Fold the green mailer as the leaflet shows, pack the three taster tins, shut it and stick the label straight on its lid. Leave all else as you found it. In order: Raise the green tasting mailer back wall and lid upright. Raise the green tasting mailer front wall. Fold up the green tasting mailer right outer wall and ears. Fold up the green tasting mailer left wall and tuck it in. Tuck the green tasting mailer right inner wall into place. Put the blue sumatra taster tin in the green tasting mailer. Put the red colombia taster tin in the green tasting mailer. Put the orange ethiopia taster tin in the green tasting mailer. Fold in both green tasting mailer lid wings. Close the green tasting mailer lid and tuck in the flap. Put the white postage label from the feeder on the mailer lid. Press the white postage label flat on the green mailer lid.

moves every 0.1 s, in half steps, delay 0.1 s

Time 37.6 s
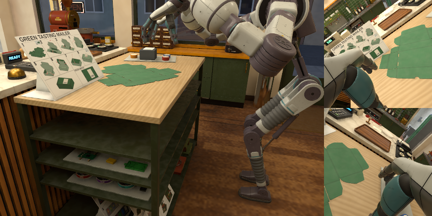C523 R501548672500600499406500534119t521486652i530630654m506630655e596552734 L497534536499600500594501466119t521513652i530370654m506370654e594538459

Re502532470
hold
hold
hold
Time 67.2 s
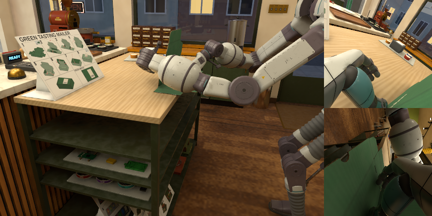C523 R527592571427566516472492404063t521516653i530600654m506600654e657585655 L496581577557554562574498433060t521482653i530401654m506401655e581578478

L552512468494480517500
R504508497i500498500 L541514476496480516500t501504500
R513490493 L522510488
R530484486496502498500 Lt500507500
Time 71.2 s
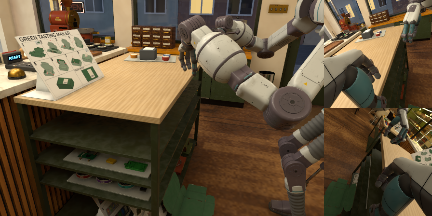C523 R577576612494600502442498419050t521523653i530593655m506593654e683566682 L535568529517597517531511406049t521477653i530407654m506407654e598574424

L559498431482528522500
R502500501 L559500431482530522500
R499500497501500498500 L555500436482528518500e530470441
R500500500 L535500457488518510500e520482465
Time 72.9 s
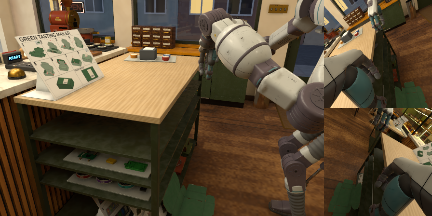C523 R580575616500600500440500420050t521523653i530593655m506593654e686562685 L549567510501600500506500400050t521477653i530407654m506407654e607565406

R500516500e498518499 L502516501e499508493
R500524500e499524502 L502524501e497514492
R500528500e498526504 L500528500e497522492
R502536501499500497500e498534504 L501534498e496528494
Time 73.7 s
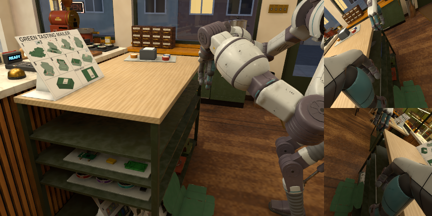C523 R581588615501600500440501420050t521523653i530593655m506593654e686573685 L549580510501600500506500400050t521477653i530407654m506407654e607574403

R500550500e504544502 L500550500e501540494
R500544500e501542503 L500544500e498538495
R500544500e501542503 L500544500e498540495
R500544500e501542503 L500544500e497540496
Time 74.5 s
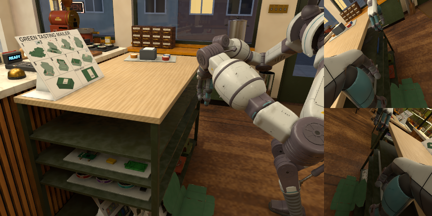C523 R581607616501600500440500420050t521523653i530593655m506593654e686591686 L549599510501600500506500400050t521477653i530407654m506407654e607590401

R498546499e501542503 L500546500e497540496
R498544499e499542502 L500544500e497538496
R500544500e499542502 L500544500e497538496
R500542500e500542504 L498540499e496538496
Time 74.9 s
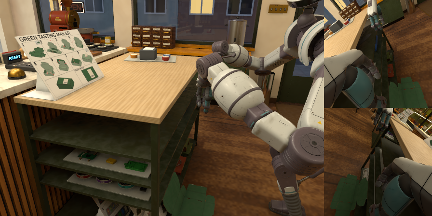C523 R580616616501600500440500420050t521523653i530593655m506593654e686599687 L549608510501600500506500400050t521477653i530407654m506407654e606598400

R500546500e500544504 L498546499e496540496
R500546500e498544504 L500546500e496542496
R500550500e500546504 L500550500e497544496
R500546500e498544504 L500546500e496542496
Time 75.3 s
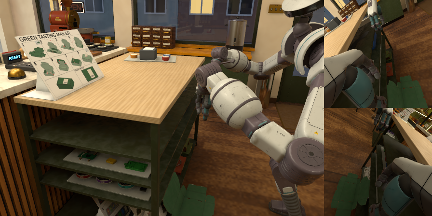C523 R580625616501600500440500420050t521523653i530593655m506593654e686608688 L549617510501600500506500400050t521477653i530407654m506407654e606606399

R500546500e497544505 L500546500e496540496
R500546500e497544505 L500546500e496540496
R500546500e497544505 L500546500e494542495
R499546502e497546505 L500546500e493542496
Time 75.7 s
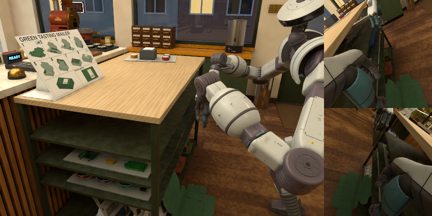C523 R581635615501600500440501420050t521523653i530593655m506593654e685617689 L549627510501600500506500400050t521477653i530407654m506407654e605614398

R497544501e496546507 L500544500e493542496
R498546499e496546507 L499546502e493542496
R500544500e496544507 L499544502e491542495
R500544500e496546507 L498544499e491542495
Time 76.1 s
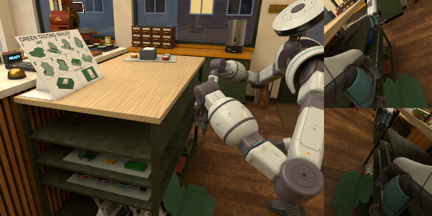C523 R580644616501600500440500420050t521523653i530593655m506593654e685626690 L549636510501600500506500400050t521477653i530407654m506407654e604623397

R500544500e496546507 L501544498e494542495
R500544500e496546507 L500544500e494540495
R500544500e496544507 L500544500e492540494
R500544500e495544509 L500544500e492540494
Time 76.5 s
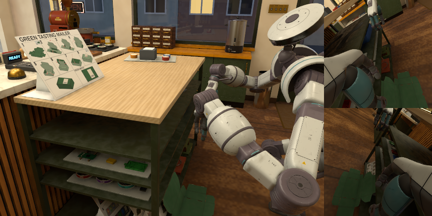C523 R580653616501600500440500420050t521523653i530593655m506593654e684635691 L549645510501600500506500400050t521477653i530407654m506407654e602631396

R500544500e495544509 L500546500e492540494
R500542500e495544509 L500544500e492538494
R500544500e496542507 L500542500e492538494
R500542500e496540507 L500540500e494536495
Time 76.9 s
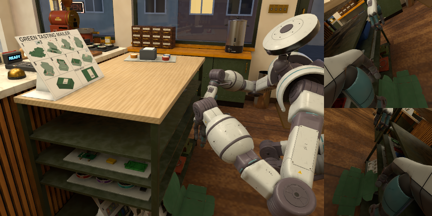C523 R580661616501600500440500420050t521523653i530593655m506593654e683644693 L549654510501600500506500400050t521477653i530407654m506407654e601639395

R500540500e498538508 L500540500e495534493
R500540500501500503500e498536508 L500540500e496530491
R500538500e497534510 L500538500e495530493
R500532500e495532509 L500532500e493528492
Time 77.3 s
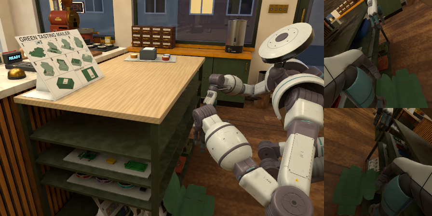C523 R580670616500600500440500420050t521523653i530593655m506593654e682652695 L549662510501600500506500400050t521477653i530407654m506407654e600646393

R500524500e494526508 L500524500e495520493
R500518500e497516505 L500518500e499510493
R500512500e501506503 L500512500e501502494
Re501500503
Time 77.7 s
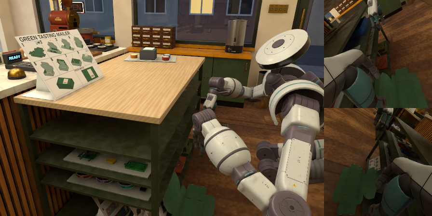C523 R580674616500600500440500420050t521523653i530593655m506593654e682657696 L549667510500600500506500400050t521477653i530407654m506407654e599650392

R500504500
hold
hold
R494524499491512495500t500502500i500499500m500499500 L494528495505488491500t500498500i500501500m500502500
R487548495484524492500t500506500i500495500m500496500 L488554489509476482500t500495500i500504500m500505500
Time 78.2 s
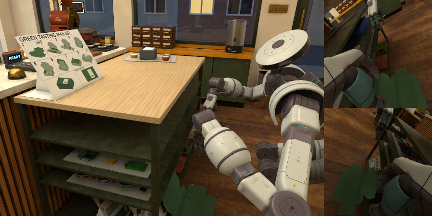C523 R580675616500600500440500420050t521523653i530593655m506593654e682657697 L549667510501600500506500400050t521477653i530407654m506407654e598650392

R482564495479530489500 L485570486510470476500
R483562494478530491500i500496500m500496500 L485568486510472476500t500496500i500505500m500504500
R482560495479530492500i500499500m500499500 L482568487511470479500i500501500m500501500
R485560495479530492500t500507499i500496499m500498500 L482568487511470479500t501493499i500504500m500502500
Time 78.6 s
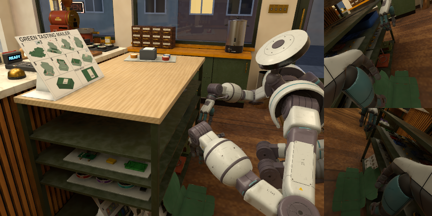C523 R577685614506599486426495433040t522528653i530588654m506589654e687663693 L547679508515599508524504403041t521472653i530411654m506412654e607653390

R485560495479530492500t500501500i500499500 L485566486509470478500t500499500i500501500m500501500
R486560493479532492500t500503499i500498500 L487566487509472478500t500496500i500503500m500502500
R485560495479532492500t500497500i500501500 L487568487509472478500t499502500i500499500m499500500
R485560495479530492500i500501500 L486568484509470478500t500502500m500499500
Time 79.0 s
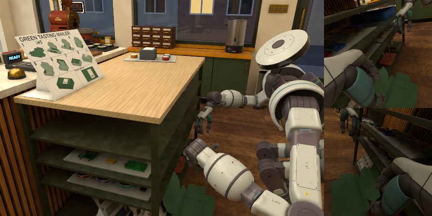C523 R574697612507595470413492451035t521531653i530586654m506587654e693670688 L544692506528594519544505411035t522469653i530414654m506413654e615659389

R485562495479530492500 L486568484509470478500i500499500m500499500
R485560495479530492500 L485568486509470478500
R488562494479532492500 L487568487511472479500
R488562494479532492500 L488568485509472478500
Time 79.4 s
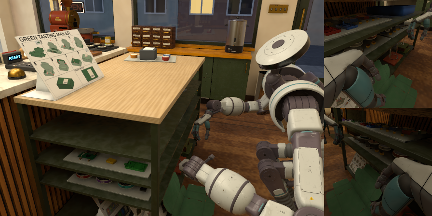C523 R571709610506589455404492472037t521529653i530587654m506587654e699678681 L542706504538587533563502422037t521471653i530413654m506413654e622665391

R488562494479530492500 L488568485509470478500
R488560494479530492500 L488570485509470478500
R488562494480530490500 L489570486509470478500
R487562491480532490500 L489570486509470478500
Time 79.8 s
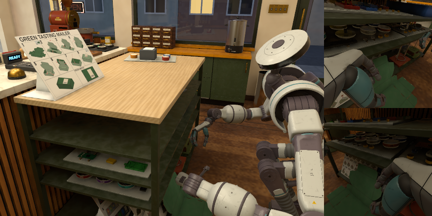C523 R568721609500581441400496494037t521529653i530587654m506587654e704687671 L539719501543577547577496436038t521471653i530413654m506413654e629672394

R486562493481532493500e524548431 L489568486509470478500
R488562492481530493500e523546429 L489570486511472479500
R488560492479530492500 L489568486509472478500
R488562492480532490500 L491570487509470478500
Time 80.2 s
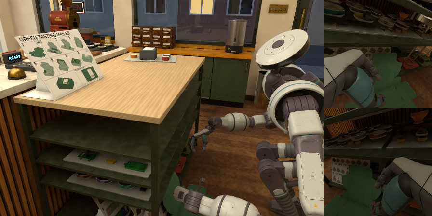C523 R565733607491572431401503516037t521529653i530587654m506587654e709696658 L537733499544566561587487453038t521471653i530413654m506413654e635679398

R488564492480532490500 L491568487509470478500
R489562490480532490500 L492570485509470478500
R489560490479530492500 L492570485509470478500
R489562490479530492500 L493564487508472479500
